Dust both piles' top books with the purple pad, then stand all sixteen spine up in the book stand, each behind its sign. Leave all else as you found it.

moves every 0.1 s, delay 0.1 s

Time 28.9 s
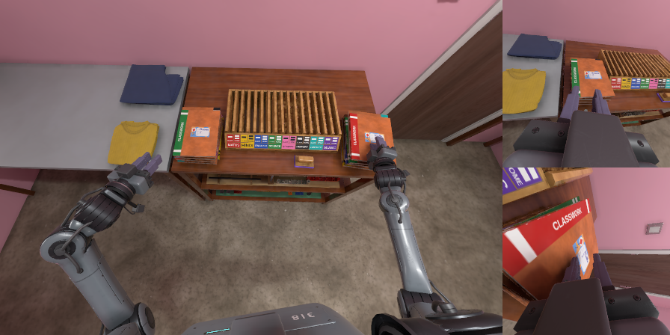C569 R631669343528537589511407535027e608640205 L421635311522544587597500476028e422649192

R496504479
R496503477
R497496483
R496488488
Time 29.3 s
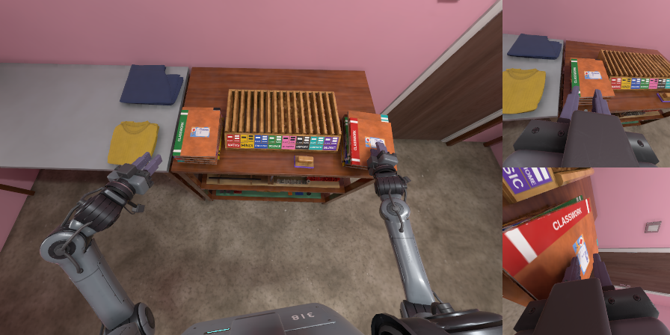C569 R630669336528536589511407535027e607639197 L421635311522544587597500476028e422649192

R490488483502500500500
R482496474504500499500
R477501469504500499500
R477501469504500499500
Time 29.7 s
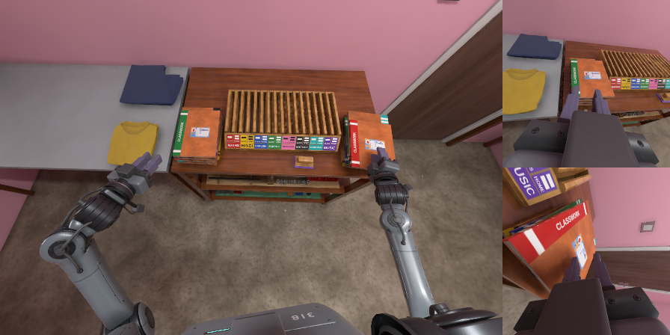C569 R625665328528534590510406533027e605638188 L421635311522543587597500476028e421649192

R479500471504500499500
R479502472505500498500
R482512478510500497500
R487521486515500496500
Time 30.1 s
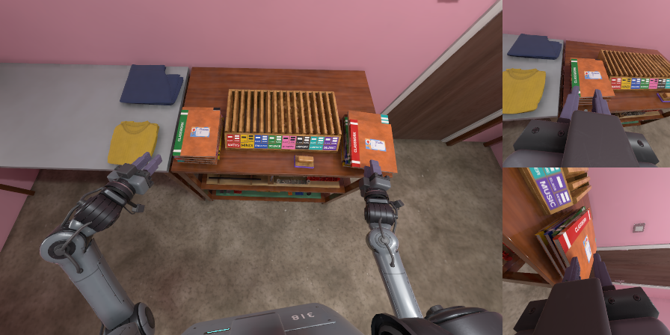C569 R615666314528528592508404527027e597636175 L421635311522544587597500476028e422649192

R494523496518500495500
R499519506517500495500
R502511517510500496500
R503503524
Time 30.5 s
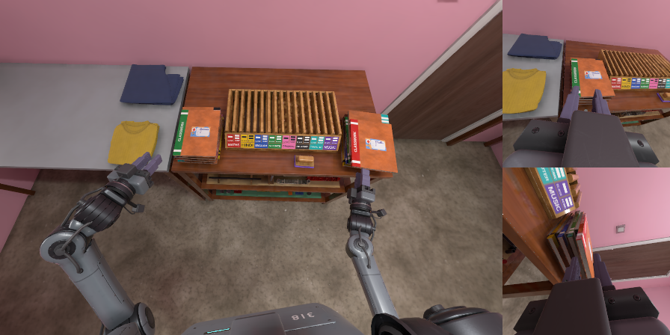C569 R612674311530506595502400506027e588640177 L421635311521544587597500476028e422649192

R504500521
R503500513
R501500505
hold
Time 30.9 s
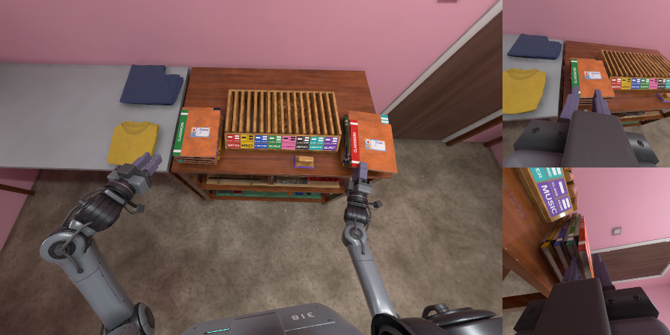C569 R613676320530500596500400500027e588644185 L421635311521544587597500476028e422649192

hold
hold
R500500501500500500472
hold
R500500500
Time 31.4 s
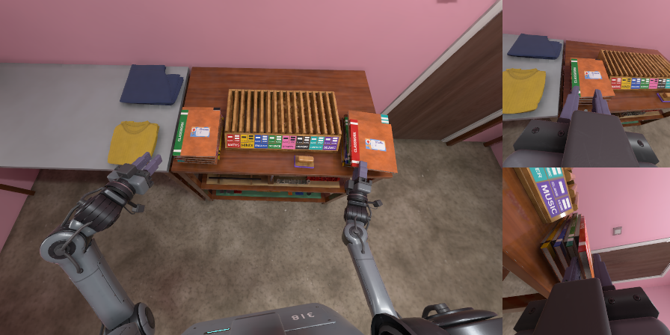C569 R613676321530500596500400500027e588644185 L421635311522544587597500476028e422649192

hold
hold
hold
R500494500500500501500
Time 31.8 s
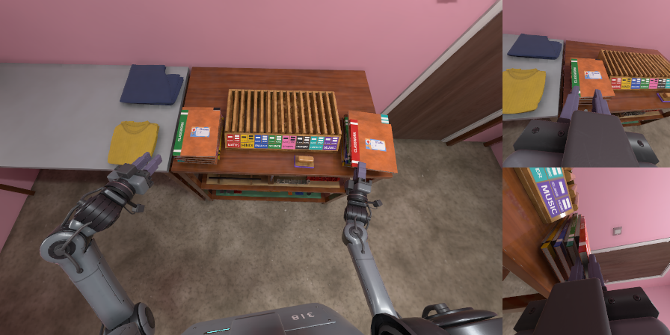C569 R613676321530500596500400500012e588644185 L421635311522544587597500476028e422649192

R499484500
R497471502500502504500
R492459506500504510500
R487452509499505515500
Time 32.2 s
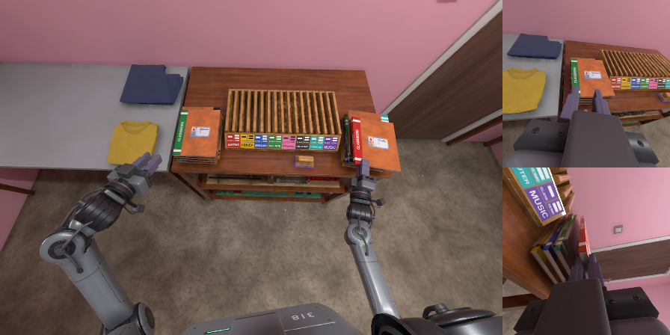C569 R612667321532505595507400503012e588643183 L421635311522544587597500476028e422649193

R486451509499505516500e484506504
R486451509499505516500
R486452509499505516500
R483454510499505516500
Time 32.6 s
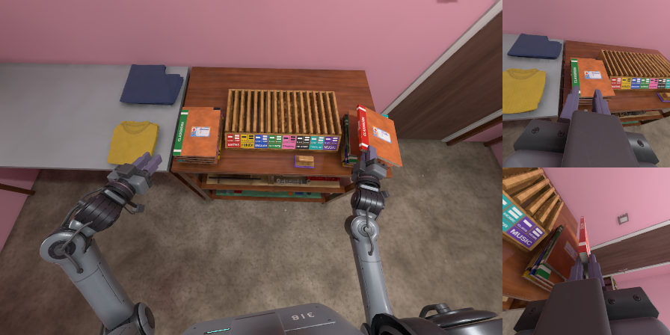C569 R607649324536518591530405507012e582645185 L421635311521544587597500476028e422649192

R479456511500505516500
R473460513501504516500
R466464515501504516500
R460468517502503516500
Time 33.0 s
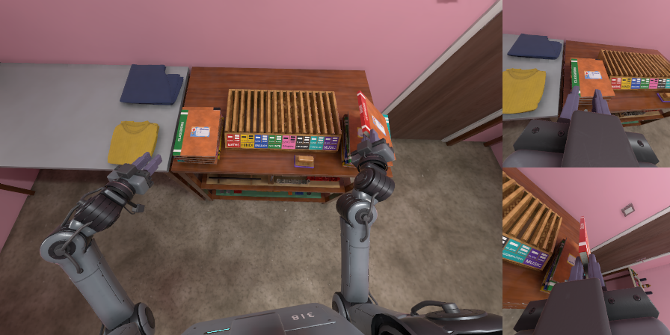C569 R596628329537533587558419506012e569651201 L421635311521544587597500476028e422649192

R454473519503501517500e454495555
R451478520503501516500e469491548
R450483520504500514500e485491539
R448487520504500513500e494493529
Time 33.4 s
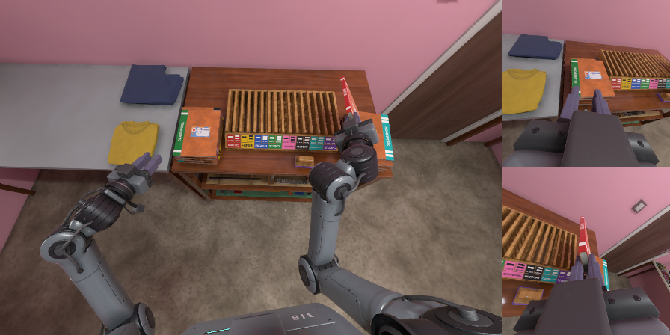C569 R575618337529540587577437503012e548650227 L421635311521544587597500476028e422649192

R448491519504500512500e496494522
R447493519505499512500e498495516
R447496519506499511500e501497512
R448497519506499511500e500497511
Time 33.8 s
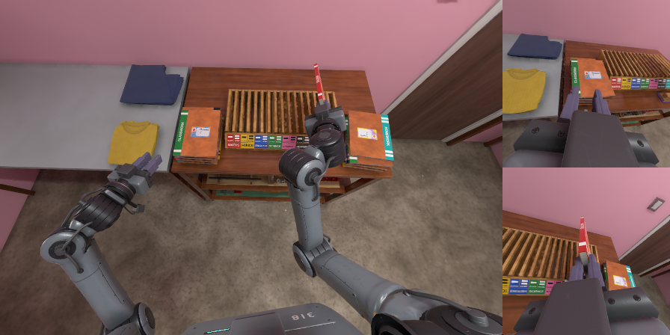C569 R552615346521540589588453500012e544646238 L421635311521544587597500476028e422649192

R448498519506499511500e499496511
R447498519505498510500e499495512
R447498519505498510500e496493512
R447498519506499511500e494493513
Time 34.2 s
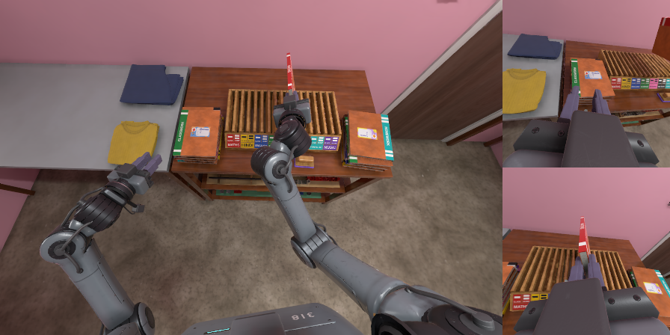C569 R528614354513536592595469499012e543644244 L421635311521544587597500476028e422649192

R447498519506499511500e497492517
R447499519506499511500e492490515
R448500520505499510500e488488515
R448504521504499510500e488486517
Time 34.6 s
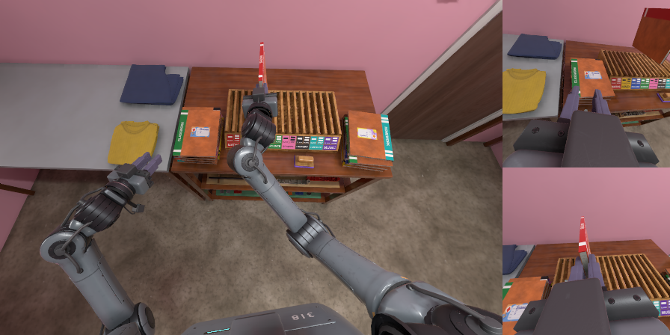C569 R505614363507531595599486498012e540639251 L421635311521544587597500476028e422649192

R449507522503499509500e491483521
R453514524501499507500e493481524
R458523526499500506500e490479522
R468527524498501504500e488481517
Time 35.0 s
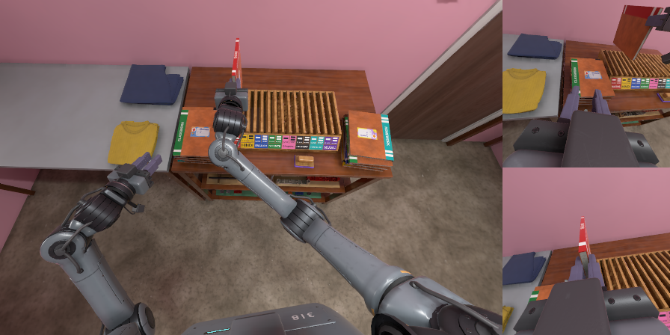C569 R484619373502530595600498498012e535631260 L421635311521544587597500476028e422649192

R480526519497500501500e493484514
R491519512497500499500e499489511
R498508505
hold
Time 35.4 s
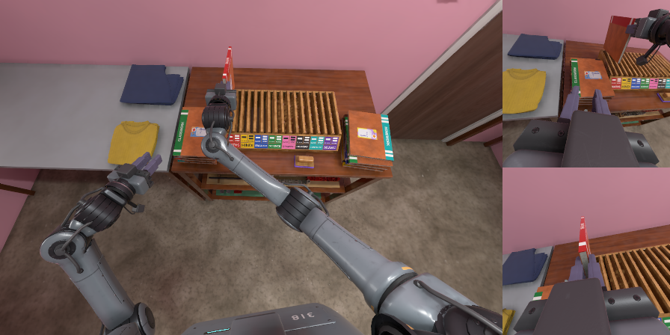C569 R476629380503535594600500497012e531624267 L421635311521544587597500476028e422649192

hold
hold
R500508500503500500500
R500517496505500500500
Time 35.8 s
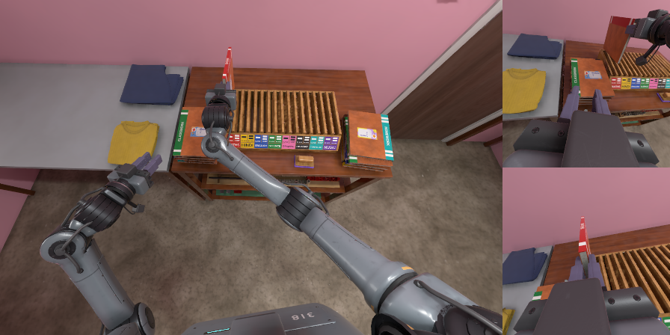C569 R476630380503535594600500497012e531624267 L421635311522544587597500476028e422649192

R500524487509500500500
R499524478514500500500
R499527475516500499500
R499527475515500499500
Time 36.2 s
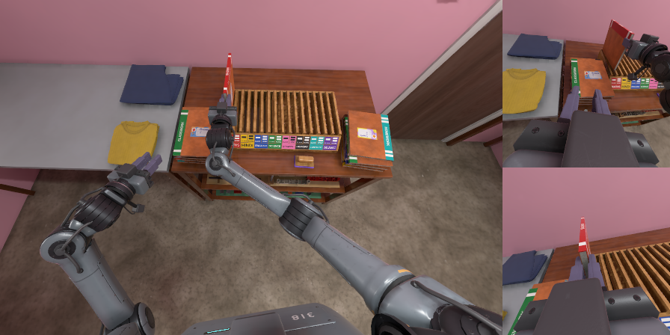C569 R476640373503519598600500497012e533630261 L421635311522544587597500476028e422649192

R499518476509500500500
R499510478503500500500
R500513490500500500500
R500522502498500500500
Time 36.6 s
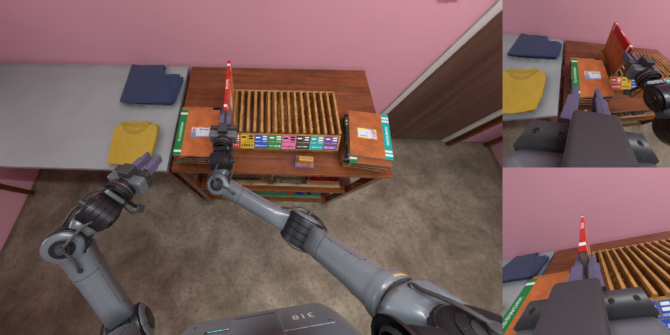C569 R476647364503508600600500497012e535636254 L421635311522544587597500476028e422649192

R500528508495500500500
R499528510495500500500e493492508
R500518507497500500500e497494508
hold
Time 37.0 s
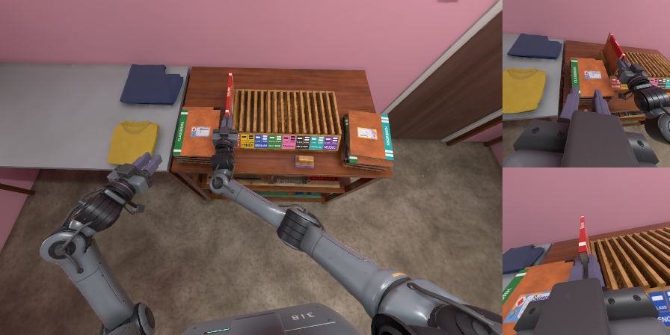C569 R475659366503514599600500497012e532634255 L421635311521544587597500476028e422649192

hold
hold
R501501499500500500516
hold
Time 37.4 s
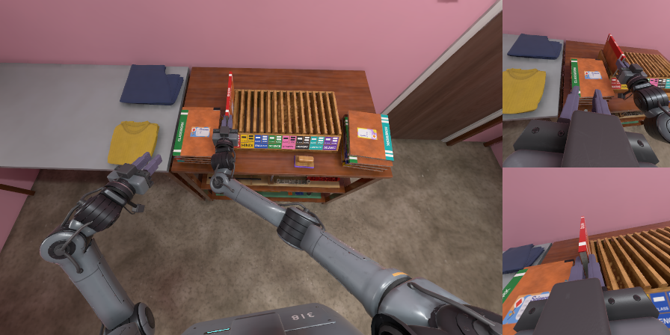C569 R475660367503514599600500497012e532633255 L421635311521544587597500476028e422649192

R500501498
hold
R500499497
R500499497
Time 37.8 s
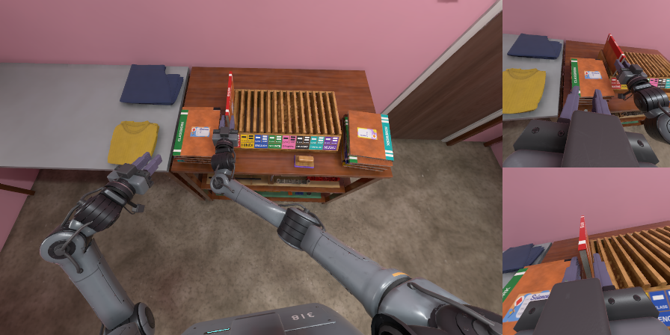C569 R475660366503514599600500497028e532634255 L421635311522544587597500476028e422649192

R500499496
R500499493
R500499487
R501497481
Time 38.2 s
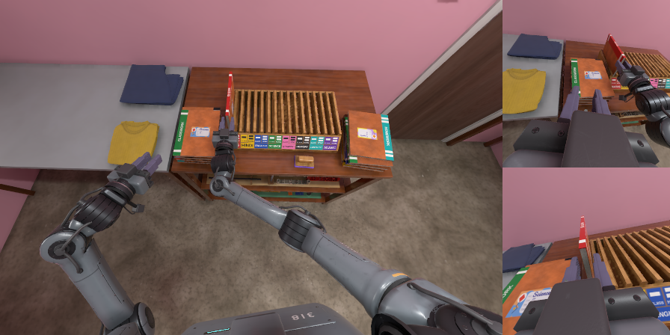C569 R476659364503514599600500497028e533635254 L421635311522544587597500476028e422649192

R508494471501501503500
R517492465501502507500
R531490471501504512500e533518483
R543488483502505516500
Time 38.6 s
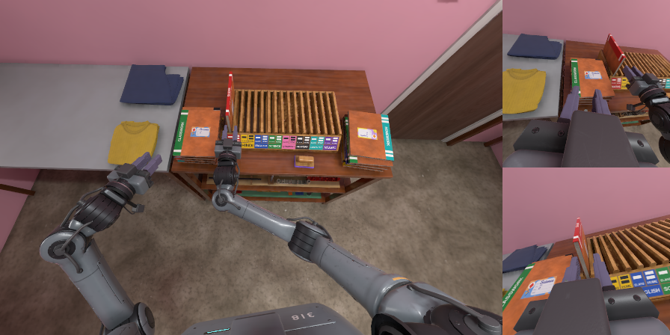C569 R481656350503514599600508495028e541641247 L421635311522544587597500476028e422649193

R548488491503506518500
R549488492502506518500
R548489492502505518500
R549489492502505518500e537505488
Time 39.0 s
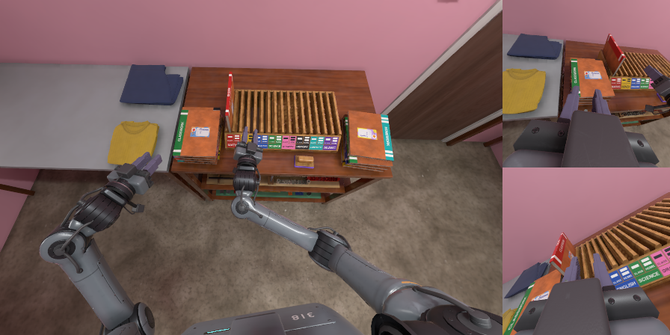C569 R502651346508513599593534488028e557647240 L421635311522544587597500476028e422649192

R550489493502506518500e537503488
R551490493502506519500e537501486
R552493493502505518500
R554495493501504517500
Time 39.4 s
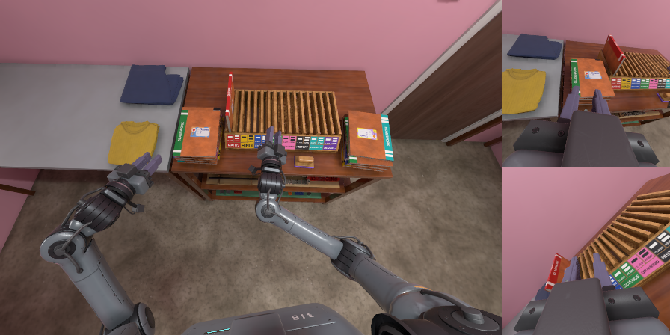C569 R524647342512513598578559482028e573649234 L421635311522544587597500476028e422649192

R555497493500504517500
R555499494500504516500e545490484
R555502495499504515500e549485485
R555504496499503514500e550480485
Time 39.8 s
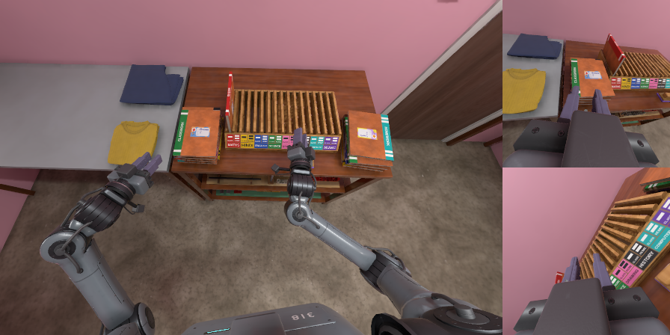C569 R548646339515516598560577478028e593646226 L421635311522544587597500476028e422649192

R554506496499502513500
R554508497498501512500
R554510497498501511500
R554511498498501511500e548458488
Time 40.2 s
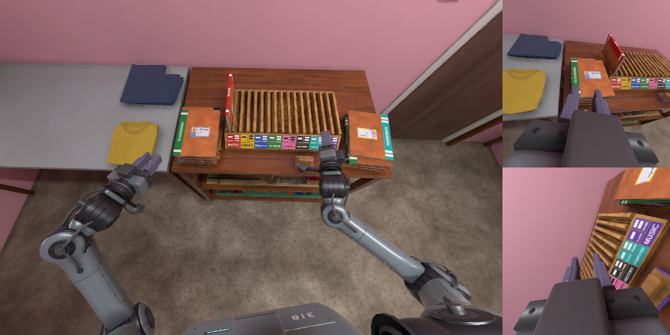C569 R569648338514521597545586475028e615635219 L421635311522544587597500476028e422649192

R553513498497500511500e545453491
R553514499497500510500e538453494
R553516499497500509500e532454496
R552515499497500509500e526456499
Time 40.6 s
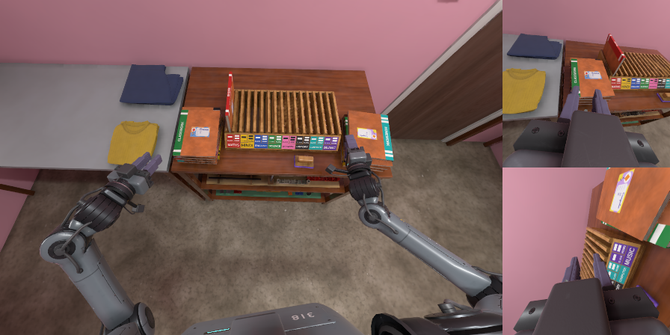C569 R593654337511527596531590471028e635616215 L421635311522544587597500476028e422649192

R552515499496500510500e521458501
R552515499496500510500e516463503
R548516501497500510500e510475504
R542517505498501510500e504490503
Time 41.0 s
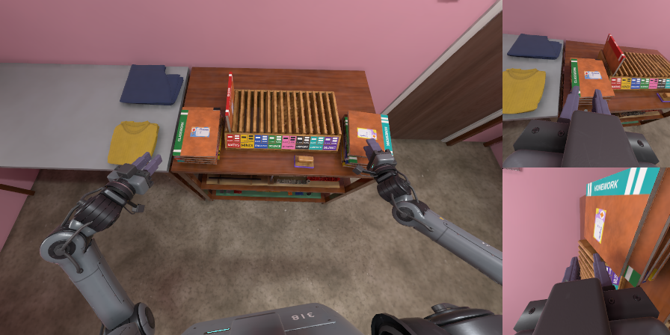C569 R619662337505534594517593466028e644597215 L421635311522544587597500476028e422649192

R529519512498502511500
R515519518498503511500
R505518515499502507500
R501514508499501503500
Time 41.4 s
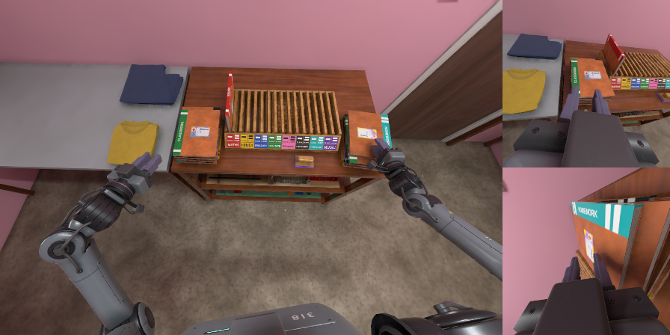C569 R630669343502536593501593464028e643600216 L421635311521544587597500476028e421649193

R500508501
R500503499
R499503498500500500500
hold
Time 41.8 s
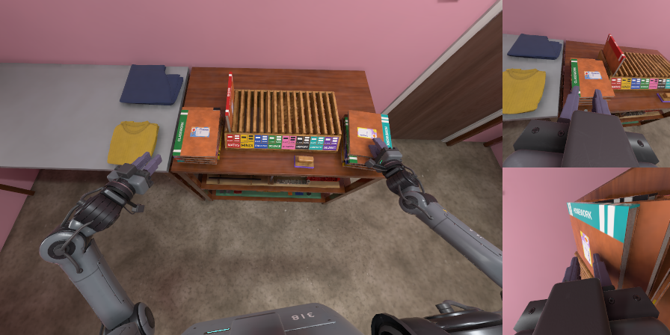C569 R630672344502537593499593464027e641604217 L421635311522544587597500476028e421649192

R499503498499500500500
hold
R499503497
R498504491
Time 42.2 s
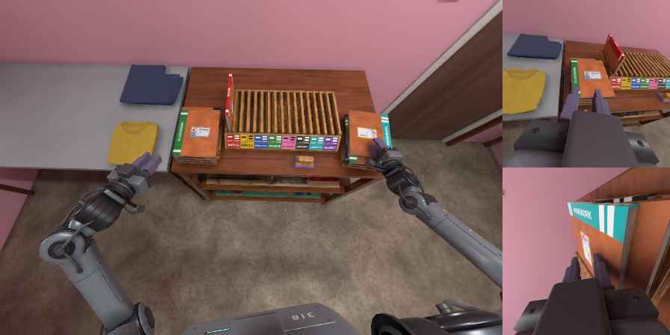C569 R630671344502536593499593464027e641604217 L421635311522544587597500476028e421649192

R497504483
R495504474
R494504469e507483489
R494504470e506484491
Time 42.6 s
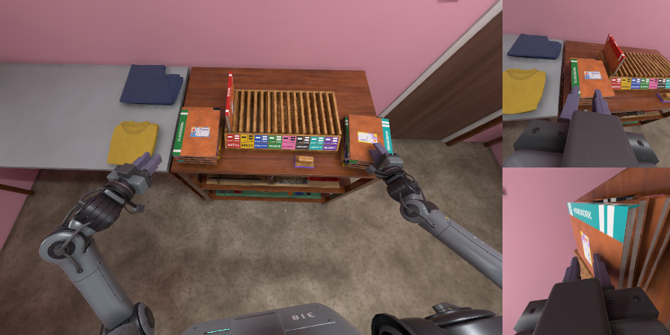C569 R629672336502536593499593464027e642602214 L421635311522544587597500476028e421649192

R495503474e505486492
R497496480
R498489485e506482493
R506488480503500500500e501493478
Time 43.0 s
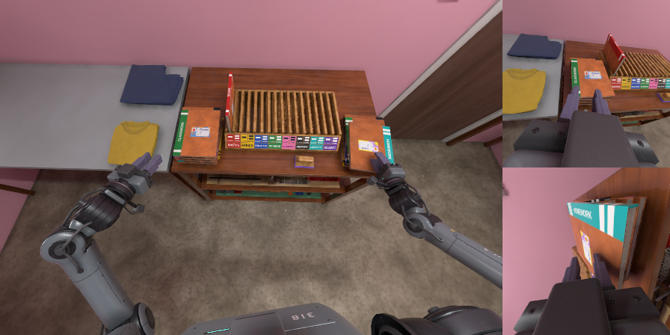C569 R627671327502537593499593463028e645594211 L421635311522544587597500476028e422649192

R515496469505500500500e494506461
R519501462506500500500e488512452
R519502463508500500500e482518453
R515510472512500499500e474534463
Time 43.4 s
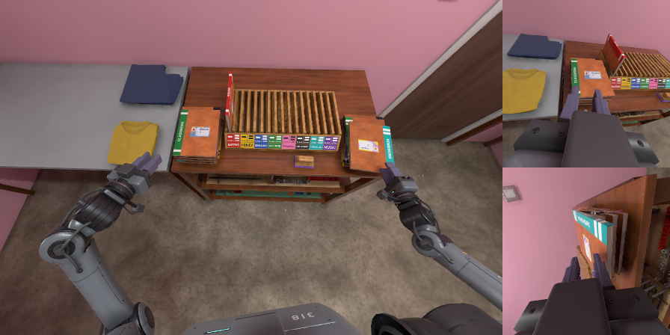C569 R634668313502530595499595470028e643595196 L421635311522544587597500476028e421649193

R510520482516500499500
R504523495518500500500
R501520505517501500500
R501512517511501500500
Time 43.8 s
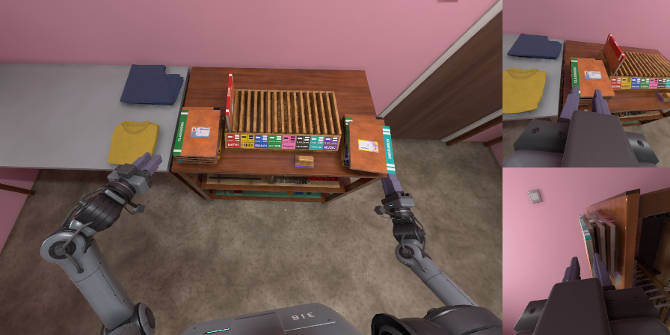C569 R638677307502506600500600494028e631613186 L421636311521544587597500476028e422649192

R503504524
R505499521
R503500513
R501500506
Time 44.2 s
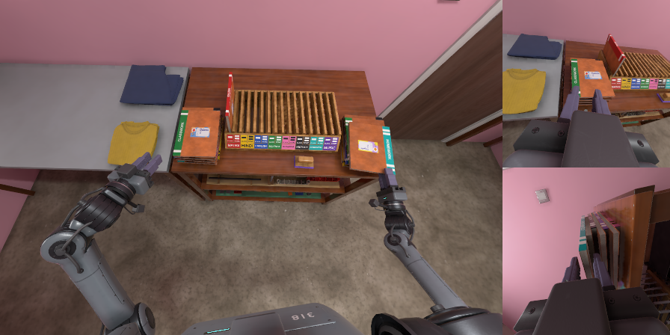C569 R639679316503500600500600500028e625624193 L421636311521544587597500476028e422649192

hold
hold
hold
R500500500500500500472
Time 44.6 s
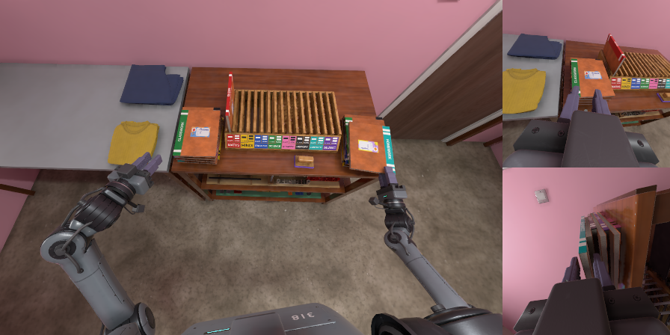C569 R639679317503500600500600500028e625624194 L421636311522544587597500476028e422649192

hold
hold
hold
hold
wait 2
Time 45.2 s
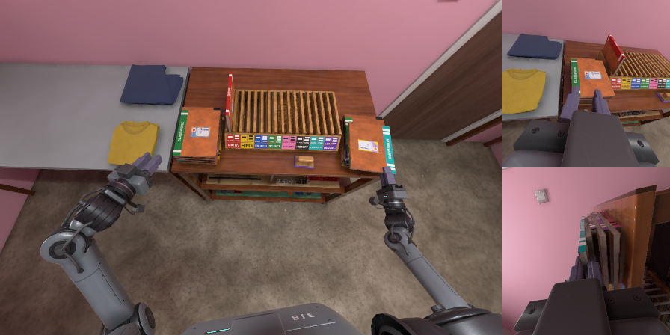C569 R639679317503500600500600500011e625624194 L421636311522544587597500476028e422649192

hold
R500498500
R498491500500499499500
R495482501500499498500
R485477502500499494500e512485496
